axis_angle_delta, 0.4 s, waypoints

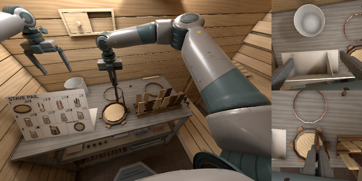R 617 8 1113, 0 0 -100, -14 -99 0, 7. L 723 335 1198, 0 0 -100, 0 -100 0, 128. Base. Camera 137 -18 1509, 69 -17 -71, -24 -97 0

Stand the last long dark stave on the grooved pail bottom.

right position: -6.7 12.6 -0.9; rotation: 0.02 0.00 1.00 8.3; gripper: 0.0
left position: 0.0 0.0 0.0
base: 0.0 0.0 0.0
